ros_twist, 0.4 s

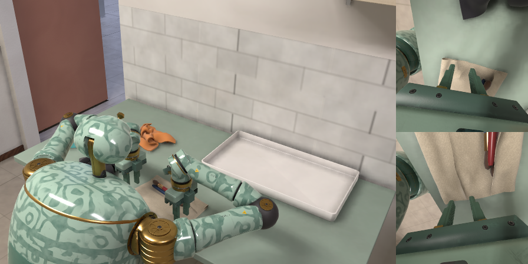R 401 -130 44, 0 -1 -100, 99 -10 0, 35. L 433 123 45, 0 1 -100, 99 -11 0, 34. Base. Camera -439 -750 972, 72 48 -50, 57 -82 2

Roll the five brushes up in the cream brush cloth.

right_twist: {linear: {x: 0.004, y: 0.007, z: -0.046}, angular: {x: 0.01, y: 0.02, z: -0.02}}
right_gripper: {position: 0.035}
left_twist: {linear: {x: 0.005, y: -0.001, z: -0.049}, angular: {x: 0.00, y: 0.00, z: 0.00}}
left_gripper: {position: 0.034}
cmd_vel: {linear: {x: 0.000, y: 0.000}, angular: {z: 0.000}}
